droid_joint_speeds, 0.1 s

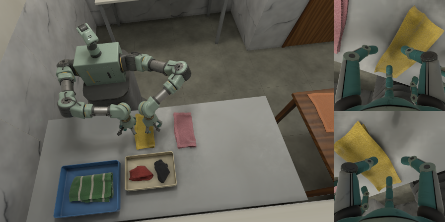R joints 104 -11 -101 81 -103 95 30, 424 159 884, 1 0 -100, -87 -50 0, 60, tips 0 -38 147, 33 19 147, -33 19 147. L joints 121 55 -125 119 -105 88 1, 424 296 881, 1 0 -100, 87 -50 1, 60, tips 0 38 147, 33 -19 146, -33 -19 147. Torso joints 263. Base. Camera 946 406 2029, -48 0 -88, 9 99 -5

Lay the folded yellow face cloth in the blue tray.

[-0.03, -0.02, -0.01, 0.00, -0.02, -0.02, 0.02, 0.58, 0.000, 0.000, 0.000, 0.000, 0.000, 0.000, 0.000, 0.000, 0.000, -0.06, 0.00, 0.04, 0.01, -0.04, 0.03, 0.01, 0.58, 0.000, 0.000, 0.000, 0.000, 0.000, 0.000, 0.000, 0.000, 0.000, 0.001, 0.000, 0.000, 0.00]
